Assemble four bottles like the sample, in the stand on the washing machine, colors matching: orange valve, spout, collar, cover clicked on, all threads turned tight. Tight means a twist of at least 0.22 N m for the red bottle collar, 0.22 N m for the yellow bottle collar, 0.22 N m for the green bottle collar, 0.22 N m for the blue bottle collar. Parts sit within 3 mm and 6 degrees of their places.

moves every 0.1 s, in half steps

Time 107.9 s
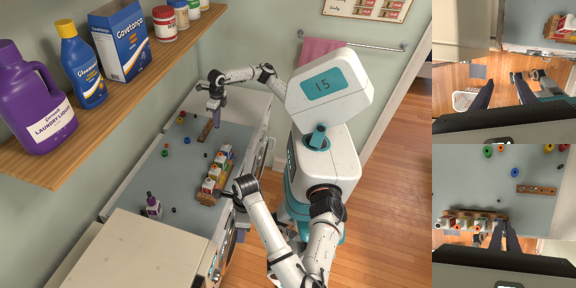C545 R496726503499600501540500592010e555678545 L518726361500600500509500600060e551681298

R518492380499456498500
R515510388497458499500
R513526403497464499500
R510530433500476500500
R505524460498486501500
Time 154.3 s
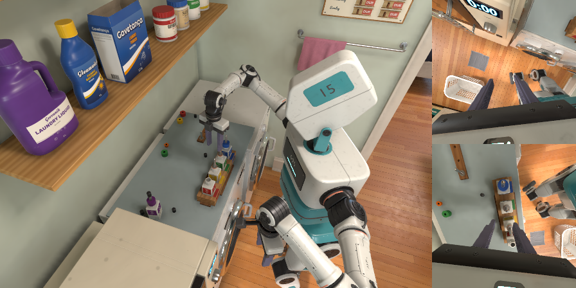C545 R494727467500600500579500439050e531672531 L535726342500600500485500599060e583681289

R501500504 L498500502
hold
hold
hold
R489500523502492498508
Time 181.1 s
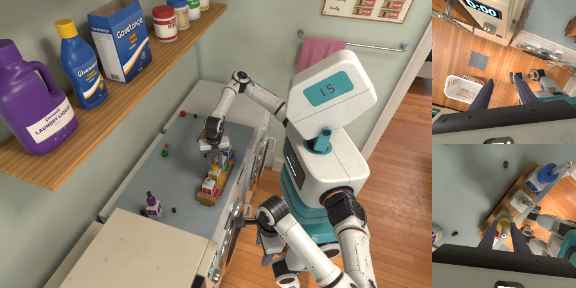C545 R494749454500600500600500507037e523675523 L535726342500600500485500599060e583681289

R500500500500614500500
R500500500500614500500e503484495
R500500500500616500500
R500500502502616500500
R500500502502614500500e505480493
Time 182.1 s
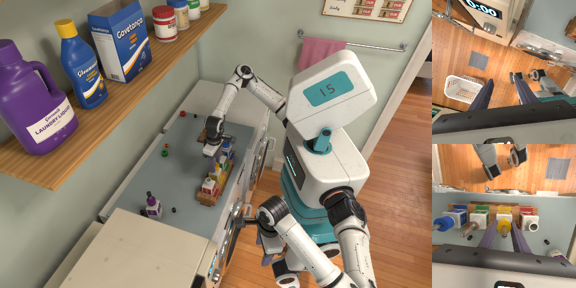C545 R494750454500600499447499415037e526666521 L535726342500600500485500599060e583681289

R500500500502614500500
R500500502502616500500e507474486
R500500502502616498500
R502500500502606498500
R502500500500566500500
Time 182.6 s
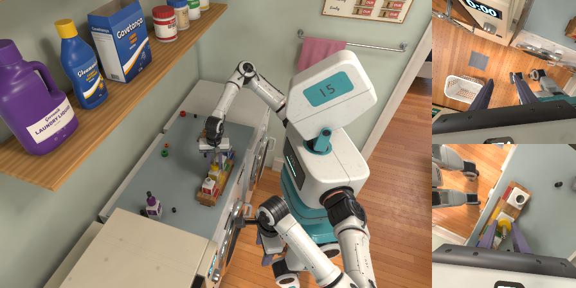C545 R494750454500600500400500506037e528661518 L535726342500600500485500599060e582681289

R502500500500522500500
hold
R500498500
R500498500500500500510
R500500500500500500509
R500500500
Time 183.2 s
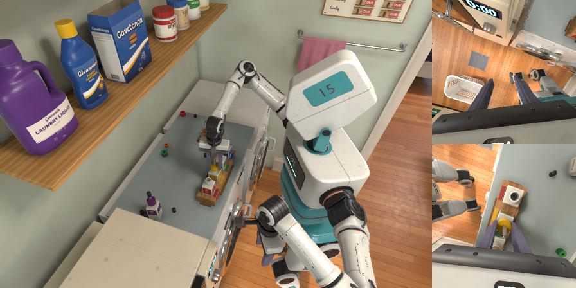C545 R494750454500600500401500516037e528660518 L535726342500600500485500599060e582681289

hold
hold
hold
R500500500500492500500
R500500500500452500500
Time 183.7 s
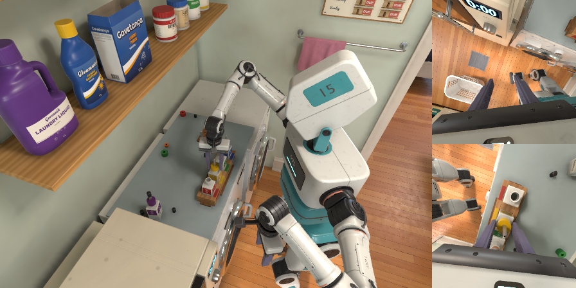C545 R494750454500600500401500514046e528660518 L535726342500600500485500599060e583681289

R500500500500408500500e493516508
R500500500500388500500
R500500500500386500500
R500500502500386500500
R500500500500386500500e495516505
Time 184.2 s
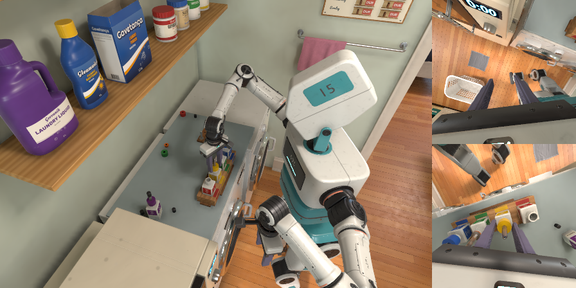C545 R494750454500600500427500431046e526666520 L535726342500600500485500599060e583681289

R500500500500386500500
R500500500500384500500
R500500500500386500500
R500500500500386500500e497512505
R500500500500386500500
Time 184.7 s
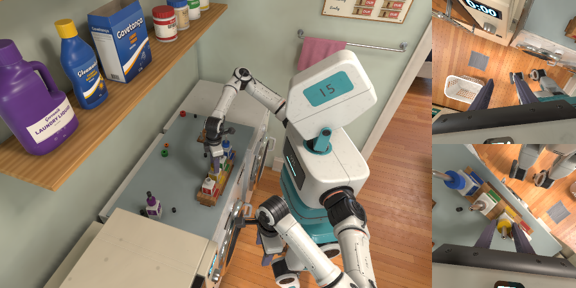C545 R494750454500600500539500408046e524671522 L535726342500600500485500599060e583681289

R500500500500386500500
R500502500500384500500e497514505
R500500500498384500500
R500500500500386500500
R500500500500386500500e496512501
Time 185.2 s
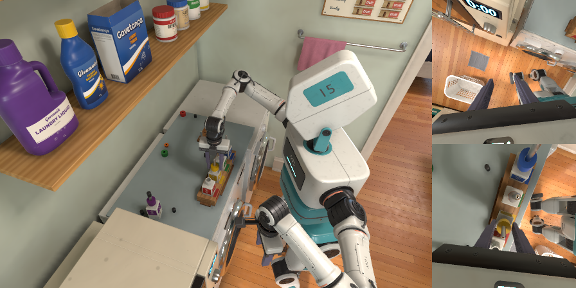C545 R494750454500600500600500493046e523675523 L535726342500600500485500599060e583681289

R500500500500386500500
R500500500500386500500
R500500500500386500500e496512501
R500500500500386500500
R500500500500384500500
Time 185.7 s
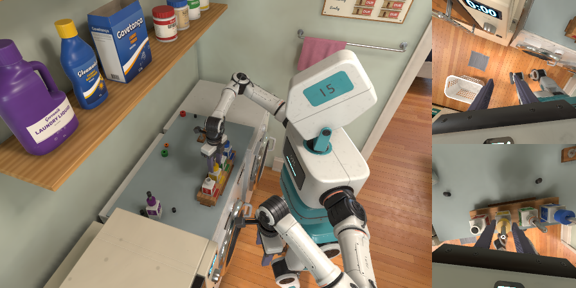C545 R494750454500600500552500586046e523679524 L535726342500600500485500599060e583681289

R500502500502384500500e496510499
R500500500500386500500
R500500500500386500500e498508500
R500500500500386500500
R500500500500394500485
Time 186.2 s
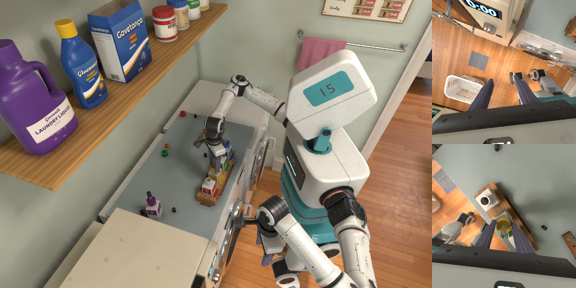C545 R494750454500600500447500585046e522682524 L535726342500600500485500599060e583681289

R500500500500434500500
R500500500
R500500500500496500500
hold
hold
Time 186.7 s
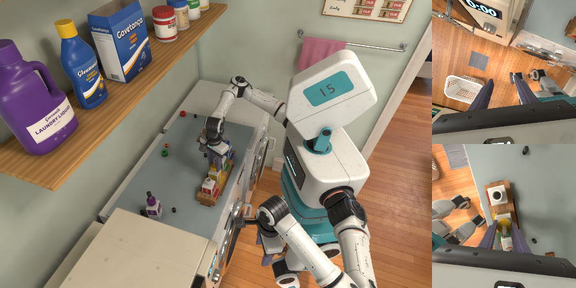C545 R494750454500600500424500565036e522683524 L535726342500600500485500599060e583681289

R500500500500510500500
R500500500500550500494e502490498
R500502500500590500500
R500502500500608500500
R500500500500612500500e501488496
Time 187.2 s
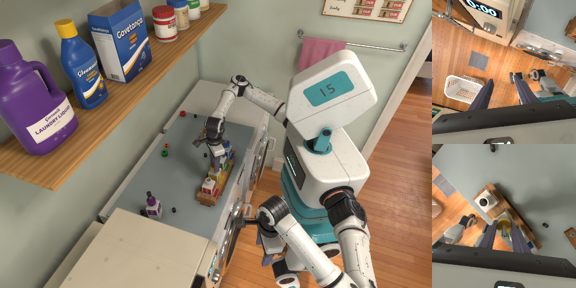C545 R494750454500600500472500596036e522682524 L535726342500600500485500599060e583681289

R498500500500612500500
R498502502500614500500e503486497
R498502502502614500500
R500502502502612500500
R500502502502612500500e504484499
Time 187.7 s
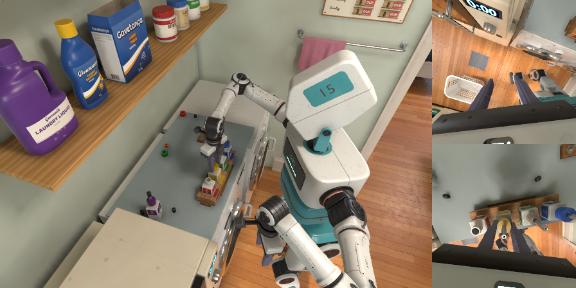C545 R494750454500600500572500570036e523678524 L535726342500600500485500599060e583681289

R500502502502610500500
R500502502502588500500
R501502504502568500500
R500500502500560500500
R502500500500554500500
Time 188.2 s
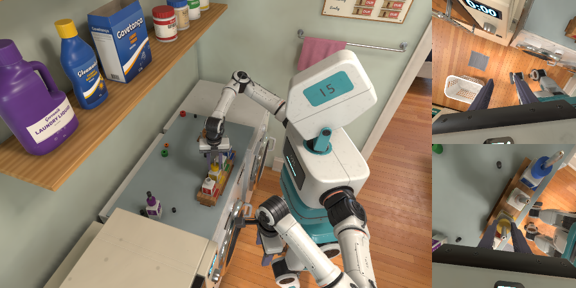C545 R494750454500600500600500500038e523676523 L535726342500600500485500599060e583681289

R500500500500536500500
hold
R500500500500504500504
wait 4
R500500500500502500490
hold
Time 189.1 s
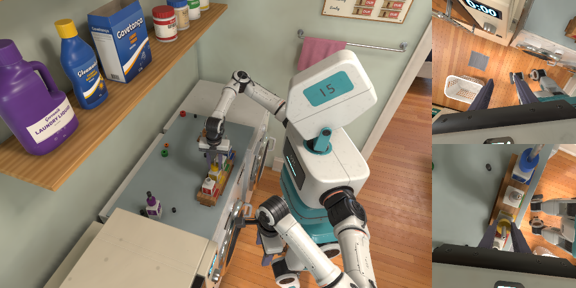C545 R494750454500600500599500485037e523675523 L535726342500600500485500599060e583681289

hold
hold
hold
hold
R500500500500510500500
R500500500500524500500e502492500
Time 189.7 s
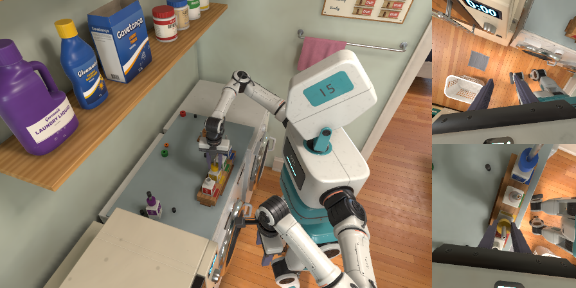C545 R494750454500600500599500484037e523675523 L535726342500600500485500599060e583681289

R500500500500526500500
R500500500500514500500
hold
R500500500500506500500
hold
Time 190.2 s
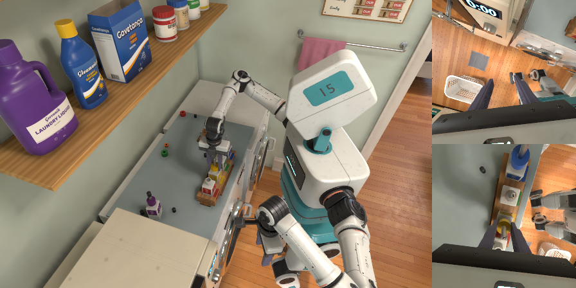C545 R494750454500600500596500472036e523674523 L535726342500600500485500599060e583680289

hold
R500500500500504500514
hold
hold
hold
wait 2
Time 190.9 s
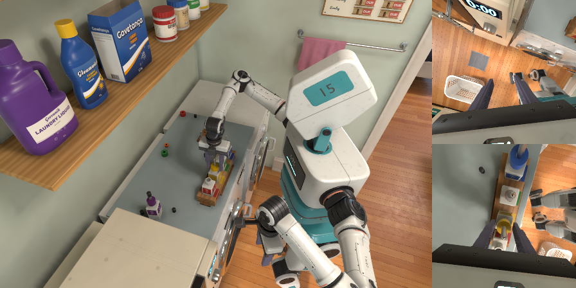C545 R494750454500600500596500471050e523674523 L535726342500600500485500599060e583680289

R500486500
R500462500
R500436500500500500508
R500414500
R495414503500498500500e513466493
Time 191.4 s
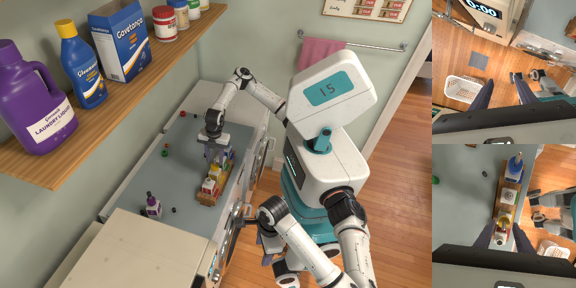C545 R494740454500600500596500470050e525670522 L535726342500600500485500599060e583680289

R484434512502492500500e511472494
R463464527506482499500
R436494545508472498500
R417520559510464498500
R410536565512460499500
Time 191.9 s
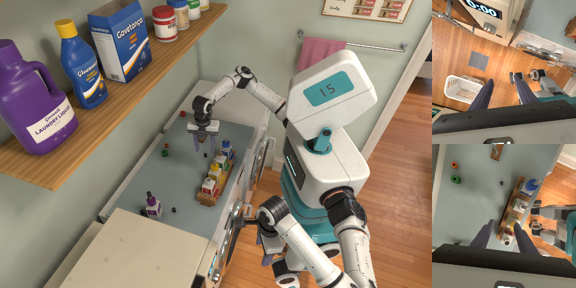C545 R483728462501600504599500487058e524669520 L535726342500600500485500599060e583681289

R410544565513458501500
R410550565513458501500
R407556563513460503500
R407558561513460505500
R409560561511460506500e482528481
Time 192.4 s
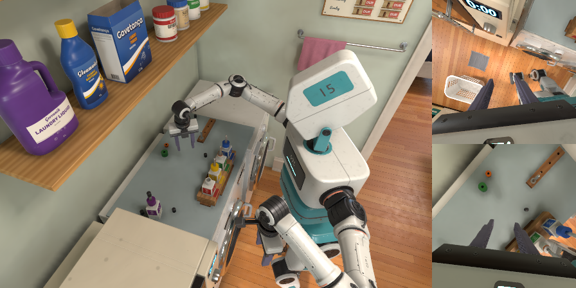C545 R455743482496599516596499529058e518678516 L535726342500600500485500599060e583681289

R411560560510460508500e484528485
R410562558510460508500
R410564558510460508500
R415564553510464508500
R424558547508468508500
